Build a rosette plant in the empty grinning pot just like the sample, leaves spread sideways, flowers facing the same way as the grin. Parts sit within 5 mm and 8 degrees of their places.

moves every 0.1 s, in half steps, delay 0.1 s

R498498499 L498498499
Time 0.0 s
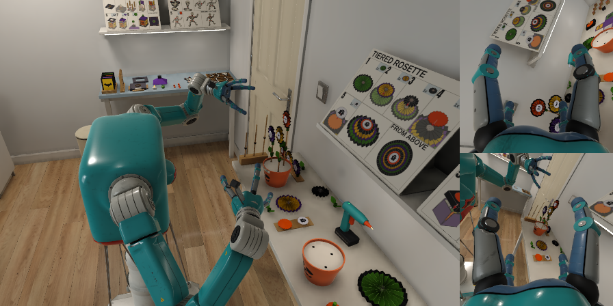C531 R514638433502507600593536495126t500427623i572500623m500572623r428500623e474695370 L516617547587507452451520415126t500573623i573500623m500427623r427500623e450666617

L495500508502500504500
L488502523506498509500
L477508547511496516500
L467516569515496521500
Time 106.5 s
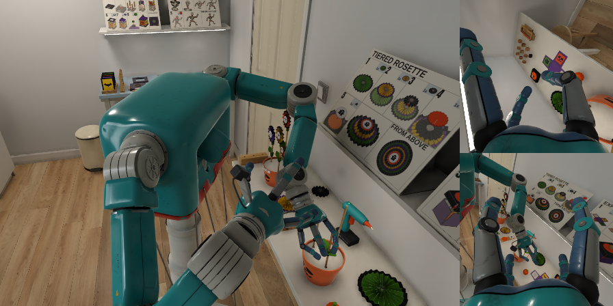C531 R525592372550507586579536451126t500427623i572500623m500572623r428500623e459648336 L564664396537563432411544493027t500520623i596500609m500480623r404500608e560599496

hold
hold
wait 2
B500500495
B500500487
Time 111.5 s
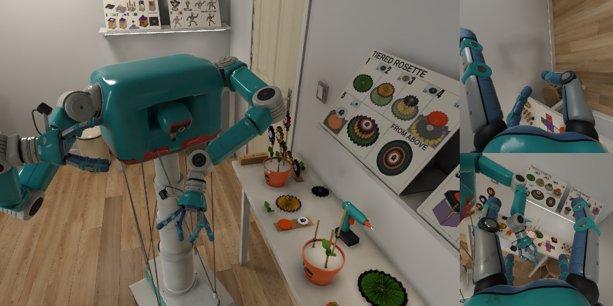C531 R427592415594507535530536412126t500427623i572500623m500572623r428500623e353648430 L472664409485563424427544551027t500520623i596500609m500480623r404500608e533599489

hold
hold
hold
hold
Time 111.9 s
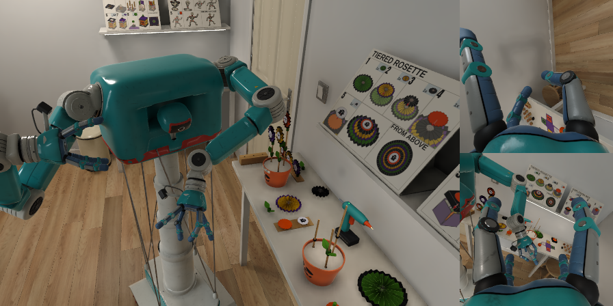C531 R426592415594507534530536412126t500427623i572500623m500572623r428500623e353648430 L472664409485563424427544551027t500520623i596500609m500480623r404500608e533599489

hold
Le503512502 B500500500
Le514542511
Le516562515
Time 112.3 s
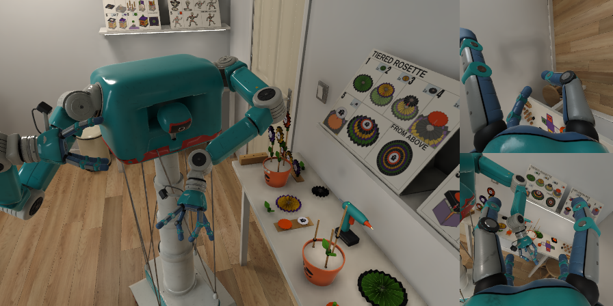C531 R427592415594507535530536412126t500427623i572500623m500572623r428500623e354648430 L472663409485563424427545551027t500520623i596500609m500480623r404500608e534600489

Le516576522
Le506578520
L496498502e499578523
Le492580523
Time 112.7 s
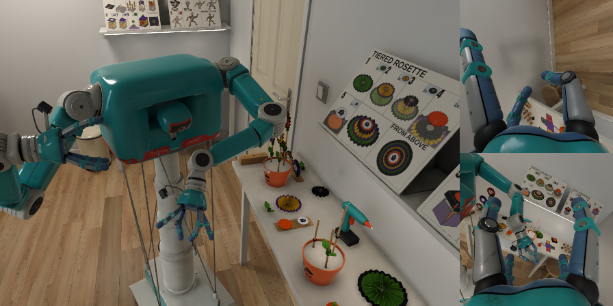C531 R427592415594507535530536412126t500427623i572500623m500572623r428500623e353648430 L472663409485563424427544551027t500520623i596500609m500480623r404500608e536619494

R500498500 Le485580526
Le478576526
L500496504e477566525
Le486538515
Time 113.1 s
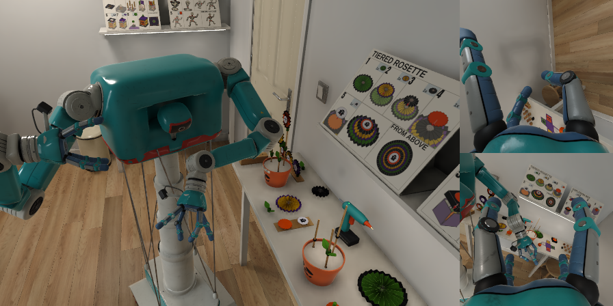C531 R426592416594507534530536412126t500427623i572500623m500572623r428500623e353648430 L472663410485563424427544552027t500520623i596500609m500480623r404500608e532634500

hold
hold
hold
hold
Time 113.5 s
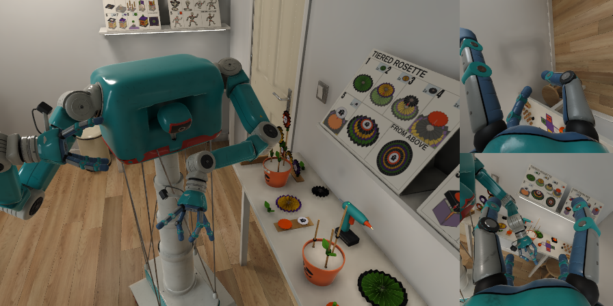C531 R426592415594507534530536412126t500427623i572500623m500572623r428500623e353648430 L472664409485563424427545551027t500520623i596500609m500480623r404500608e532636500

L512508515505496496500t500501500m500499500
L528520530510494492500
L550526548514492490500
L564524560516490489500
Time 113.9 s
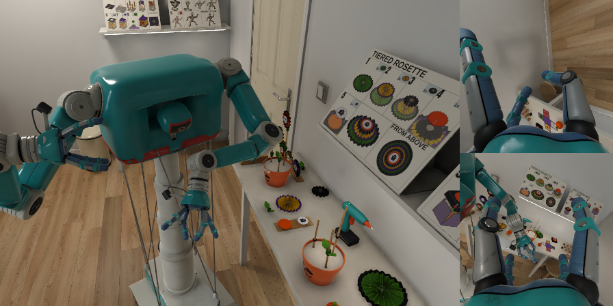C531 R426592415594507534530536412126t500427623i572500623m500572623r428500623e353648430 L478667415491568427427545551028t500521623i596500609m500479623r404500608e536636503

L574520566518486487500e547506537
L576514567518486490500e548504540
L579508570517484492500e551498542
L582502569517482492500e550494544
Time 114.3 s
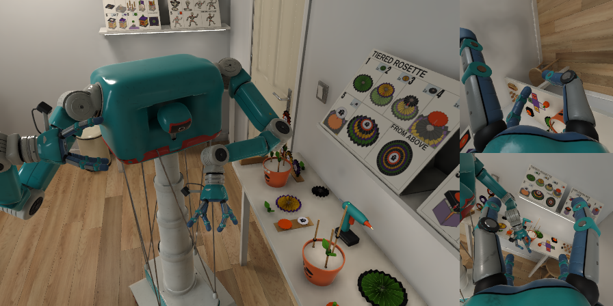C531 R426592415594507535530536412126t500427623i572500623m500572623r428500623e353648430 L495671430503577436425544549028t500521623i596500609m500479623r404500608e547637512

L580498568518482495500e549492546
L579496570517482496500e548490547
L578494571517480496500e548488552
L578492571515480498500e544486554
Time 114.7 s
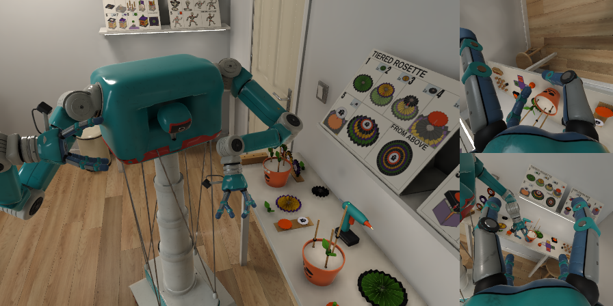C531 R426592415594507535530536412126t500427623i572500623m500572623r428500623e353648430 L510671443513583446421541545028t500521623i596500609m500479623r404500608e555635519

L578492571514480500500e543486559
L577492573514478500500e539486561
L576490575514478500500
L576490575512478500500
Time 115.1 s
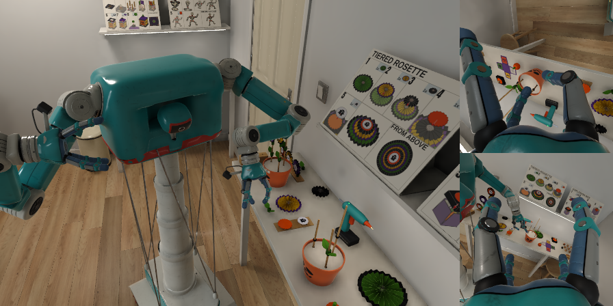C531 R426592415594507535530536412126t500427623i572500623m500572623r428500623e353648430 L529670461521589459414537535028t500521623i596500609m500479623r404500608e566631536

L574492578511478502500
L571492579512478503500
L571492579512476503500
L570494580511476502500
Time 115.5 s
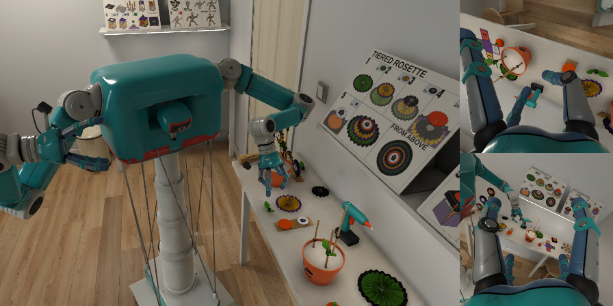C531 R426592415594507535530536412126t500427623i572500623m500572623r428500623e353648430 L543669475525592469409533525028t500521623i596500609m500479623r404500608e572627548

L566496583509478504500
L565498584508476505500
L564500586508476505500e504464590
L561504587508478505500
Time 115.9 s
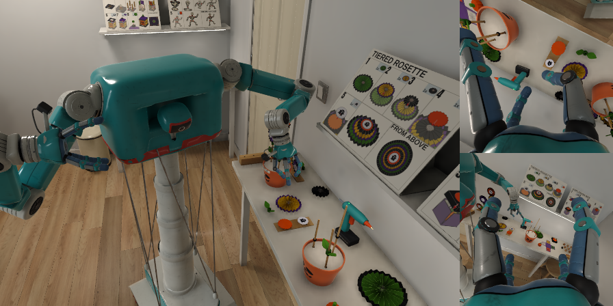C531 R426592415594507535530536412126t500427623i572500623m500572623r428500623e353648430 L560669496526595481404528508028t500521623i596500609m500479623r404500608e576617572

L559506590508478505500
L558506592507476507500
L555510592506476506500
L553514591506478506500
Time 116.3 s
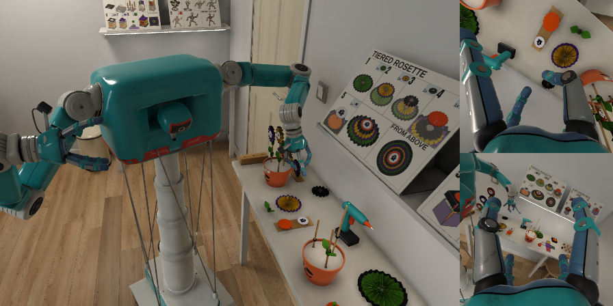C531 R426592415594507535530536412126t500427623i572500623m500572623r428500623e353648430 L572671515524597491403524493028t500521623i596500609m500479623r404500608e573604590

L549518593505478508500
L547520594505478508500
L544524595503480507500
L539526594503480507500
